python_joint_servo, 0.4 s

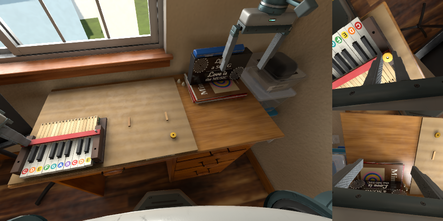R joints 109 55 -88 112 -73 102 -121, 527 -308 281, 0 0 -100, 0 100 0, 128. L joints 60 91 -64 125 -91 87 -164, 394 512 93, 0 0 -100, 29 96 0, 25. Torso joints 645. Base. Camera 129 -5 572, 61 -5 -79, -8 -100 0
right.servo_j([1.905, 0.961, -1.535, 1.948, -1.274, 1.784, -2.118])
right.gripper.move(0.128)
left.servo_j([1.048, 1.596, -1.110, 2.174, -1.595, 1.513, -2.855])
left.gripper.move(0.025)
torso.move(0.645)
base.move(0.000, 0.000, 0.000)

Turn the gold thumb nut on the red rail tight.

left.servo_j([1.021, 1.599, -1.083, 2.172, -1.591, 1.510, -1.857])
left.gripper.move(0.040)
